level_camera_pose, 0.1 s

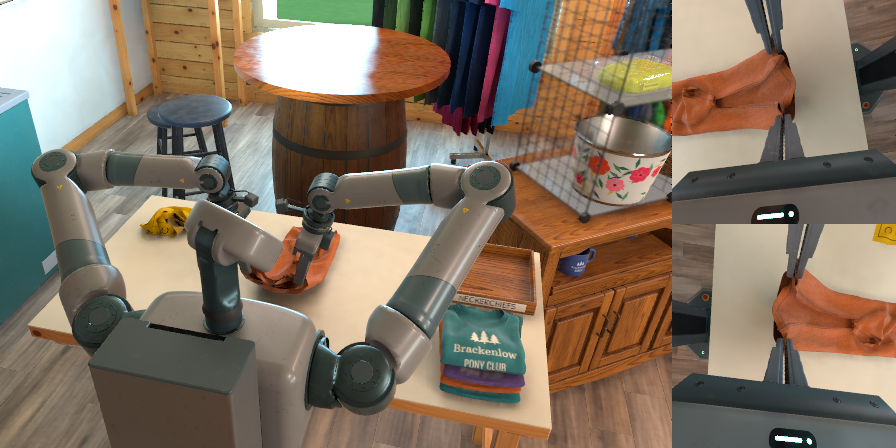R -65 919 1159, -23 97 10, 28 -3 96, 4. L -197 920 1198, 24 97 -4, -28 3 -96, 4. Base. Camera 1045, 1 55 83, 100 -2 0
R484730540477597510528497596004 L451730550524597496472503404004 B500500500

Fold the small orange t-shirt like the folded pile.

R484721542477597506528501596004 L452722552523597493472500404000
